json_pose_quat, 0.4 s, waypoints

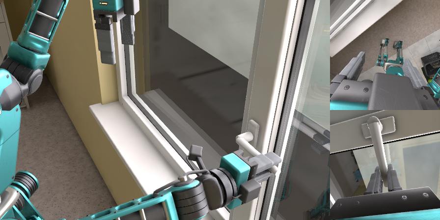R 718 101 1067, 64 77 -8, 6 5 100, 17. L 374 160 1252, 0 0 -100, 0 -100 0, 94. Camera 676 -483 1551, -25 80 -54, 96 29 0
{"right": {"position": [0.718, 0.101, 1.067], "rotation": [0.226, 0.255, 0.689, 0.639], "gripper": 0.017}, "left": {"position": [0.374, 0.160, 1.252], "rotation": [0.000, -1.000, 0.000, -0.001], "gripper": 0.094}}

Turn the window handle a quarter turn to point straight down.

{"right": {"position": [0.717, 0.114, 1.026], "rotation": [0.116, 0.350, 0.638, 0.676], "gripper": 0.000}, "left": {"position": [0.377, 0.162, 1.250], "rotation": [0.000, -1.000, 0.000, 0.000]}}
